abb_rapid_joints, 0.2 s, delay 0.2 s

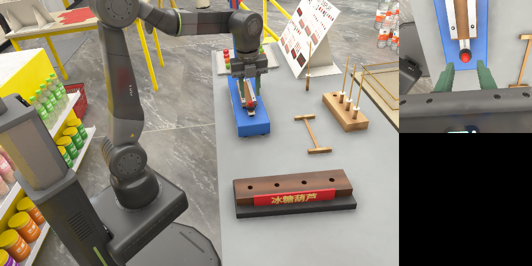R joints 14 21 83 0 76 -60, 476 -175 146, 0 0 -100, 72 -69 0, 38. Torso joints 328. Base. Camera -206 -726 664, 50 63 -60, 70 -70 -15
MoveAbsJ [14.4,21.2,83.1,0.0,75.6,-60.4], vmax, fine, tool0;
g_MoveTo 37.9;
Set_torso [327.9];
Set_base [0.0,0.0,0.0];

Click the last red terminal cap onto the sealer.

MoveAbsJ [20.0,15.3,80.9,0.0,83.8,-66.1], vmax, fine, tool0;
